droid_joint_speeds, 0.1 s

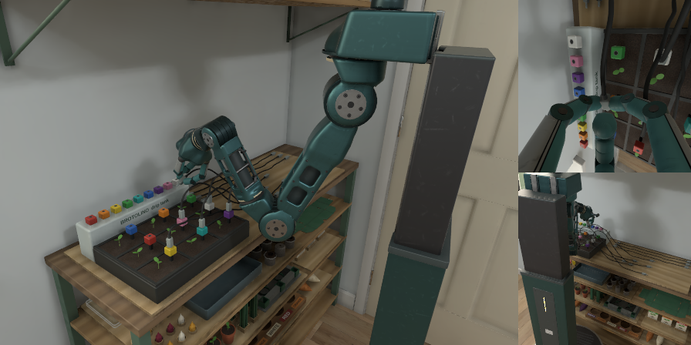R joints -19 17 136 -40 -94 -145, 509 46 1039, 48 -3 -88, -71 58 -41, 15, tips 0 -12 154, 13 7 150, 18 -11 99. Torso joints 675. Base. Camera -101 779 1476, 41 -82 -41, -89 -46 3

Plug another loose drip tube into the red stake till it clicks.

[-0.76, 0.22, -0.52, -0.87, -0.14, 0.20, 0.99, 0.000, 0.000, 0.000, 0.000, 0.000, 0.000, 0.000, 0.000, 0.000, 0.000, 0.000, 0.000, 0.00]
